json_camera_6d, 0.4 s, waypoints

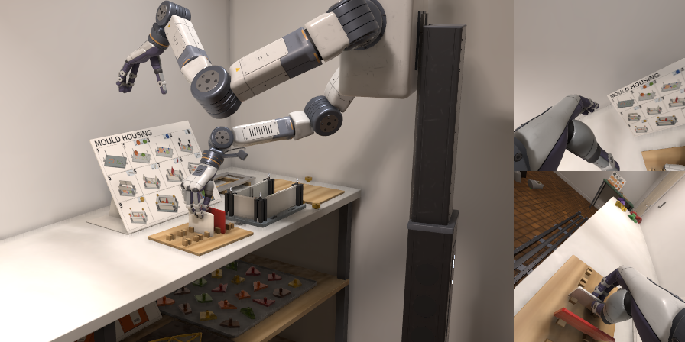R -161 121 1929, 0 97 24, -64 19 -75, 0, tips 15 38 123, 23 53 125, 7 53 124, -10 40 64, -21 40 58. L -307 -227 1857, 0 97 25, 91 10 -39, 96, tips 15 12 123, 21 -106 124, 4 -106 125, -13 -107 122, -28 -104 102. Base. Camera 666, 0 -97 -25
{"right": {"position": [-0.161, 0.121, 1.929], "rotation": [0.769, 0.157, -0.619, -0.639, 0.187, -0.747], "gripper": 0.000, "thumb": [0.015, 0.038, 0.123], "index": [0.023, 0.053, 0.125], "middle": [0.007, 0.053, 0.124], "ring": [-0.010, 0.040, 0.064], "little": [-0.021, 0.040, 0.058]}, "left": {"position": [-0.307, -0.227, 1.857], "rotation": [0.405, -0.225, 0.886, 0.914, 0.100, -0.392], "gripper": 0.096, "thumb": [0.015, 0.012, 0.123], "index": [0.021, -0.106, 0.124], "middle": [0.004, -0.106, 0.125], "ring": [-0.013, -0.107, 0.122], "little": [-0.028, -0.104, 0.102]}, "base": [0.000, 0.000, 0.000]}

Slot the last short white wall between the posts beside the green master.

{"right": {"position": [-0.160, 0.074, 1.917], "rotation": [0.770, 0.157, -0.619, -0.639, 0.187, -0.747], "gripper": 0.000, "thumb": [0.018, 0.058, 0.115], "index": [0.021, 0.042, 0.120], "middle": [0.006, 0.045, 0.120], "ring": [-0.010, 0.040, 0.060], "little": [-0.020, 0.041, 0.055]}, "left": {"position": [-0.306, -0.228, 1.857], "rotation": [0.405, -0.225, 0.886, 0.914, 0.100, -0.392], "gripper": 0.096, "thumb": [0.015, 0.012, 0.123], "index": [0.021, -0.106, 0.124], "middle": [0.004, -0.106, 0.125], "ring": [-0.013, -0.107, 0.122], "little": [-0.028, -0.104, 0.102]}, "base": [0.000, 0.000, 0.000]}
